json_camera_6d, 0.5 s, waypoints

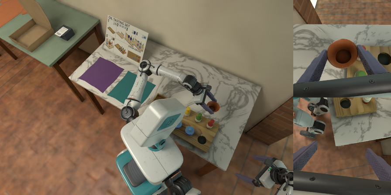R 518 356 940, -21 16 97, 78 -57 26, 128. L 413 55 1139, 67 55 49, -37 83 -43, 78. Base. Camera 1246, -6 -48 -87
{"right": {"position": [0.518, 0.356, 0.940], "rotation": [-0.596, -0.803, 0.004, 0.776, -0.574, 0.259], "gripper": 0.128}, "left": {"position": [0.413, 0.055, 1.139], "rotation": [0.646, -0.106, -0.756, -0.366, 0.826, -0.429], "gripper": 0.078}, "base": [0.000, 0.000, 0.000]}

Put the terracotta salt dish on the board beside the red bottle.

{"right": {"position": [0.518, 0.356, 0.940], "rotation": [-0.596, -0.803, 0.004, 0.776, -0.574, 0.259], "gripper": 0.128}, "left": {"position": [0.367, 0.138, 1.078], "rotation": [0.565, 0.028, -0.825, -0.567, 0.739, -0.363], "gripper": 0.072}, "base": [0.000, 0.000, 0.000]}
